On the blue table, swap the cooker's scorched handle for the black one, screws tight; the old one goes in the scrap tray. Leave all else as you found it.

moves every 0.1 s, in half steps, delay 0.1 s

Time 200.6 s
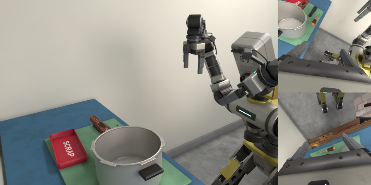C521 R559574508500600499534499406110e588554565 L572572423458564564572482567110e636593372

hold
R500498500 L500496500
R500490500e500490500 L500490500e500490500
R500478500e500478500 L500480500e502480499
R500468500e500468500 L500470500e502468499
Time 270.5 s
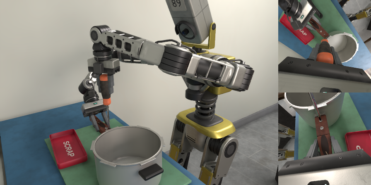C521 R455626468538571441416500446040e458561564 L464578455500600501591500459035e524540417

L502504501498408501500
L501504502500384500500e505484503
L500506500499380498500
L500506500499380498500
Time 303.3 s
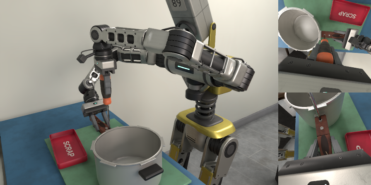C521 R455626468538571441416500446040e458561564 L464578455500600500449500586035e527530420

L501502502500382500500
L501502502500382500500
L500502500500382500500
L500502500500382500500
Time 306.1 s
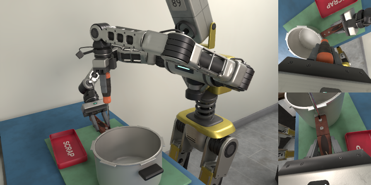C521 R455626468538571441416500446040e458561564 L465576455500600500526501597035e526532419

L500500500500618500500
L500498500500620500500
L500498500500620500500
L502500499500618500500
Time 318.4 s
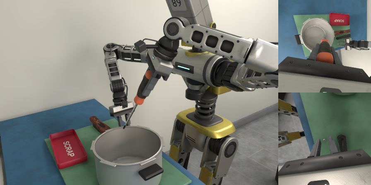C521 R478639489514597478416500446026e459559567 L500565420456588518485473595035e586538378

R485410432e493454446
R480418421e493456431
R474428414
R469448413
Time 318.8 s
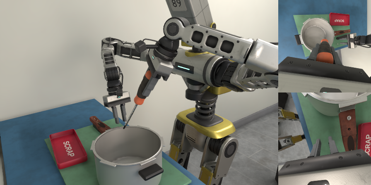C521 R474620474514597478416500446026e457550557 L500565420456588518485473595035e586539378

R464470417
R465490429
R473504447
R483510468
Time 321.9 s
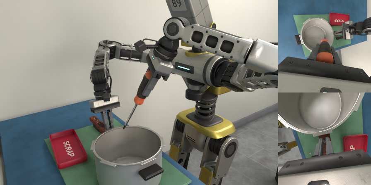C521 R465618454514597478416500446010e456551537 L500565420456588518485473595035e586539378

R519480530e502482529
R528490548e502486543
R539514566e501496556
R544538575e501508562
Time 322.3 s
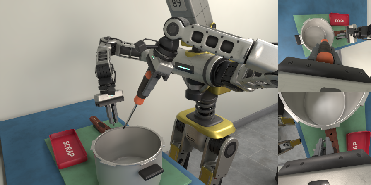C521 R470615462514597478416499446010e457548543 L500565420456588518485473595035e586539378

R544562575
R542580569
R535586559
R528584546
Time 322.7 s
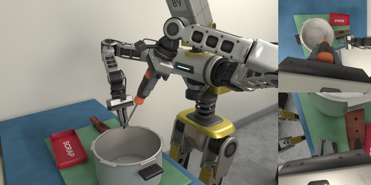C521 R479629477514597478416500446010e457552555 L500565420456588518485473595035e586538378

R519576532
R512564520e497524497
R505548509
R501534502
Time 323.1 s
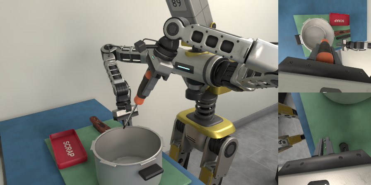C521 R483644484514597478416500446010e456559558 L500565420456588518485473595035e586538378

R500524500
R499514498
hold
hold
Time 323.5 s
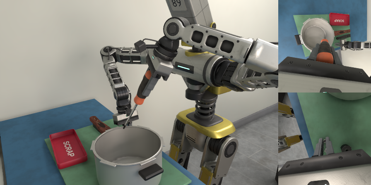C521 R483648483514597478416500446010e456562556 L500565420456588518485473595035e586538378

hold
R500502500500500500516
hold
R500502500
hold
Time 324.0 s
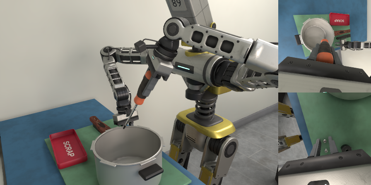C521 R483649483514597478416500446026e456562556 L500565420456588518485473595035e586538378

R500498500
R500492500
R500480500
R498464499
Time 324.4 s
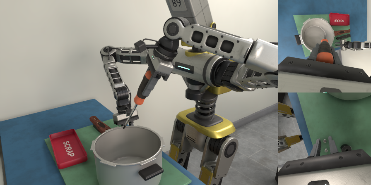C521 R483648483514597478416500446026e456562556 L500565420456588518485473595035e586538378

R493446490
R488428479
R480416466
R473410456
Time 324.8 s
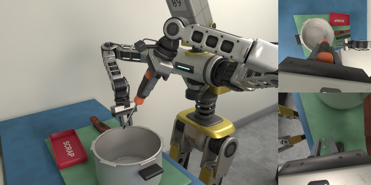C521 R481635480514597478416500446026e457557558 L500565420456588518485473595035e586538378

R464414448499500498500e502462477
R456426448495500495500e502474479
R447446453487500491540e500494494
R439466461480500487500
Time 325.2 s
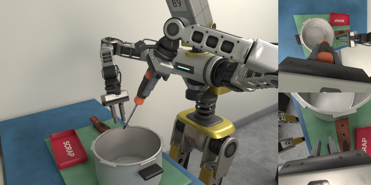C521 R472617470516596475416500446026e457549553 L500565420456588518485473595035e586539378

R440486471477500486500
R445500482477502486500
R459504489482502488500
R478504496490500494500
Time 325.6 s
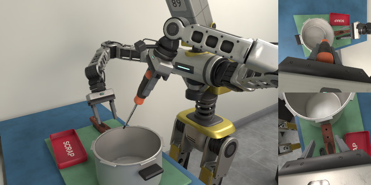C521 R460615464526588461416501446066e457555556 L500565420456588518485473595035e586539378

R493502498
hold
hold
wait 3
R500506500
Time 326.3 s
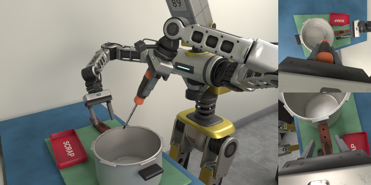C521 R459615464527587458416500446066e456557557 L500565420456588518485473595035e586539378

R500514500
R500522500
R500528500
R498530501498502501500
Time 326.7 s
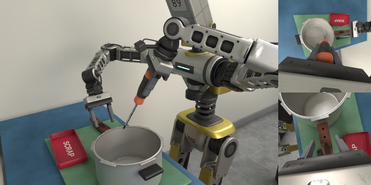C521 R459618464527587458416500446066e456558556 L500565420456588518485473595035e586539378

R499530502
R501524502
R500518500
R500510500
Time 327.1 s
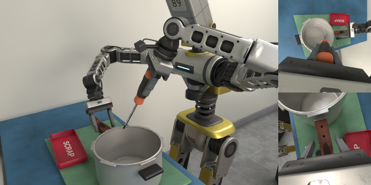C521 R459624464527587458416500446066e456561557 L500565420456588518485473595035e586539378

hold
hold
R500500500500500500460
R499500498500500500460
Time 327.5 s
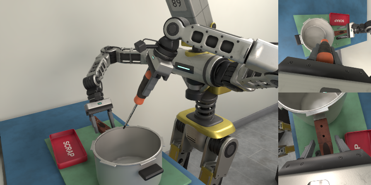C521 R458625464527587458416500447066e456562556 L500565420456588518485473595035e586539378

R499500498500500500460
R500500500500500500490
R502500499500500500490
R502500499500500500490
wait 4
R499500502
R497500505
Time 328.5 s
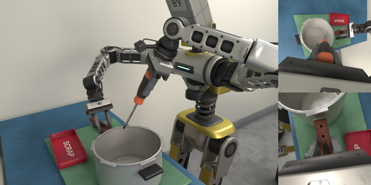C521 R458625464526587457415500447041e456562556 L500565420456588518485473595035e586539378

R493500510
R488500518
R482500526
R478500533
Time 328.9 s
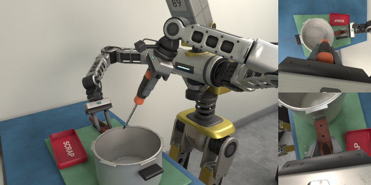C521 R457625466527586457416500446041e456562558 L500565420456588518485473595035e586539378

R474498541e508494529
R471498545
R471498544
R474498541
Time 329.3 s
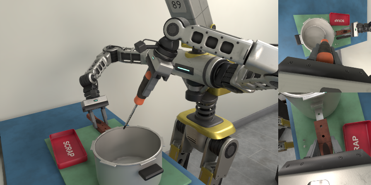C521 R452625474527586457415500447041e458562565 L500565420456588518485473595035e586540379

R479500535
R481500528
R488500516
hold
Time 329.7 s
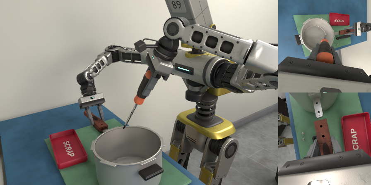C521 R447625482527586457415500447041e460563570 L500565420456588518485473595035e586539379

hold
hold
R492502492
R478506481500504500500
R458512468500506500500
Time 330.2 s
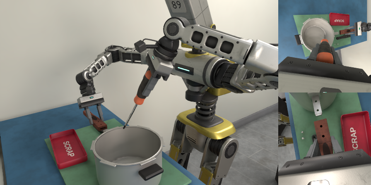C521 R446625482526587457415500447041e460563570 L500565420456588518485473595035e586539379

R440518457500508500500
R424522444500512500500
R415526435500514500500
R418534438501514502500
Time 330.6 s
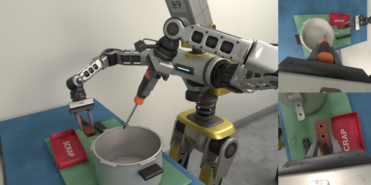C521 R433629473525586456412500452041e456566558 L500565420456588518485473595035e586539379

R431542447501512502500
R447550461501508502500
R466554474501506502500
R482554486
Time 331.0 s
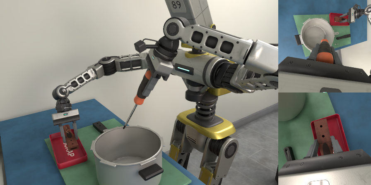C521 R419638462521586454409501459041e455574537 L500565420456588518485473595035e586539379

R493548496
R498534499
R498522501
hold
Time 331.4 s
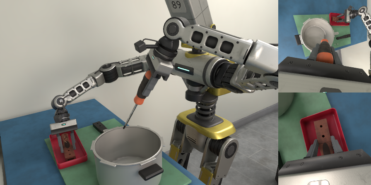C521 R416648460520587454408500460041e457580531 L500565420456588518485473595035e586539379

hold
hold
R501502502499500498515
hold
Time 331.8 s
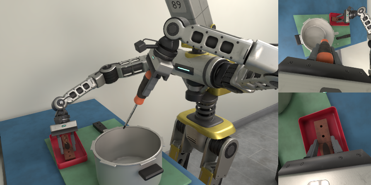C521 R416649460520587455408500460041e457581530 L500565420456588518485473595035e586539379

R502500499
hold
R500496500
R498486501
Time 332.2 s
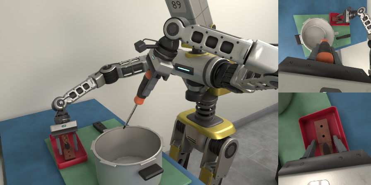C521 R416649460520587454408501460056e458581530 L500565420456588518485473595035e586539379

R500470500500502500500
R504454505504508499500
R506448515511520495509e488450532
R511452526518536491500
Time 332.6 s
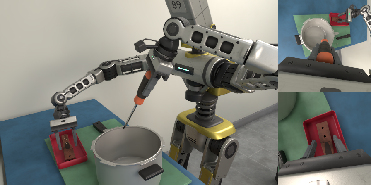C521 R417642461519587455407502464056e456577533 L500565420456588518485473595035e586539379

R519464536526554489500
R523482545534570486500
R527496553535582486500
R530504556536588488500
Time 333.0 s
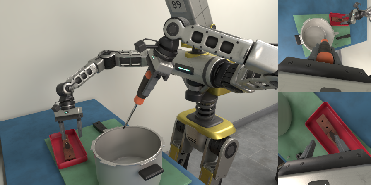C521 R421636469510594468401514509065e455565542 L500565420456588518485473595035e586539379

R530502556533590493500
R530502556531592498500
R529502558530594502500e506468513
R529502558527594507500e503496524
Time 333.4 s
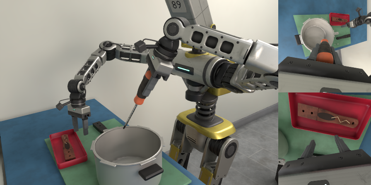C521 R428636481499599488429508570065e456554547 L500565420456588518485473595035e586539379

R528502556524594512500e502500520
R528500556520594519500e501504518
R530498556517594524500
R530500556514592527500e501504510
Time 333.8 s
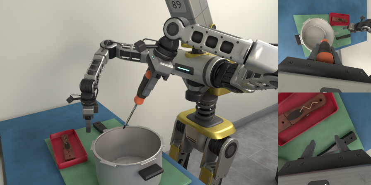C521 R434636494487599509491489599065e457553552 L500565420456588518485473595035e586539379

R528500556513590530500e500506506
R530500554510588535500
R529502552509584539500
R525510545506570536500e496522495
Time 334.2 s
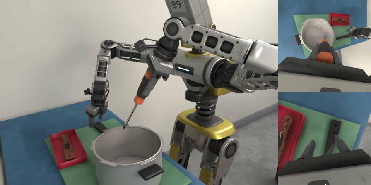C521 R440636505477593530556488582065e457553554 L500565420456588518485473595035e586539379

R518518534504554528500e496530499
R513524523501536518500e496526495
R508526512501518510500e497528497
R504518505501508504500e498526501
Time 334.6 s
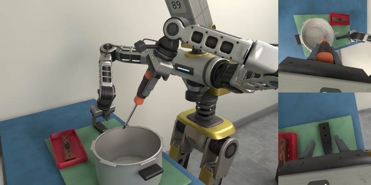C521 R444640512472587541582499557065e456558553 L500565420456588518485473595035e585540379

R501508502e499520504
hold
hold
hold
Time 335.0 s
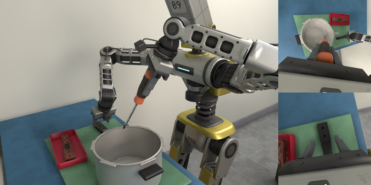C521 R444642512472586542583500556065e456562553 L500565420456588518485473595035e585539379

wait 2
R499508502
R497516505
R497526505
R499532502
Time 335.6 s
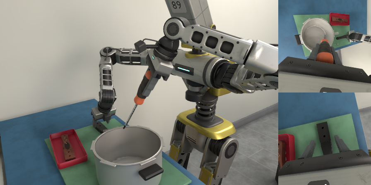C521 R444644513472587542583500556065e456563554 L500565420456588518485473595035e585540379

R501530502
R500520500
R500510500
hold
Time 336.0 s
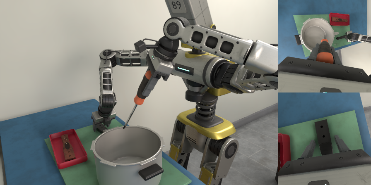C521 R444650513472587542583500556065e455566553 L500565420456588518485473595035e585540379

hold
R502500499498500501460
R502500499498500501460
R500500500500500500460
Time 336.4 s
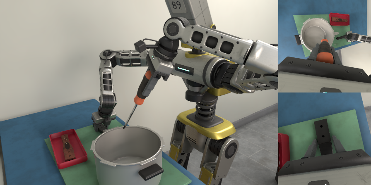C521 R444650513472587541583500556041e455566553 L500565420456588518485473595035e585540379

R498500501500500500490
R500500500500500500490
R500500500500500500490
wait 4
R500486500
R500472500500498500500
R499458496501492496500
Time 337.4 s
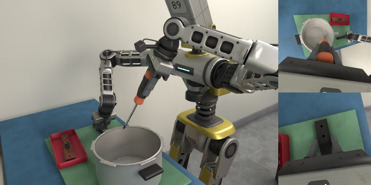C521 R444649513472587541583500556041e455566553 L500565420456588518485473595035e585540379

R500450494501482487500
R501448487498468480500
R500454485499454473500
R499468482497440466500e508476527
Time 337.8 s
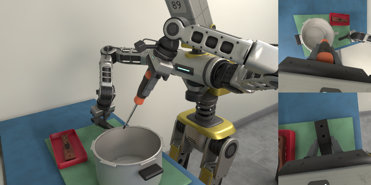C521 R444639512474589537574494567041e456561557 L500565420456588518485473595035e585540379

R500478477495430462500e507482525
R499484475494424464500e507490523
R499484475491420467500e507496525
R501484475487420470500e508498527
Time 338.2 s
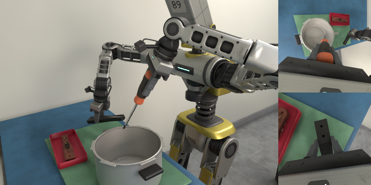C521 R443634507483596524530482594041e458557562 L500565420456588518485473595035e586539379

R502482477486420473500e507502525
R502482477485418475500e507504523
R500484477482418480500e506506521
R499484475479418485500e507502517
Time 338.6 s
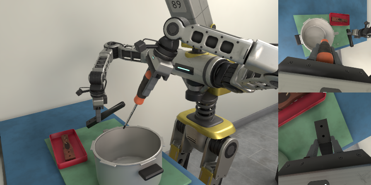C521 R444630502494600506469492595041e459557567 L500565420456588518485473595035e586539379

R501480475478416488500e506504515
R501480475476416490500
R499480475473418493500
R502482477470420496500
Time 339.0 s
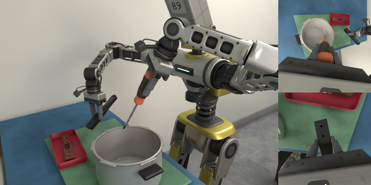C521 R444626497505599489420510559041e460558571 L500565420456588518485473595035e585540379

R500480477467420501500
R500480477466420505500
R501480475465422508500e502510508
R502482477465428510500e501506504
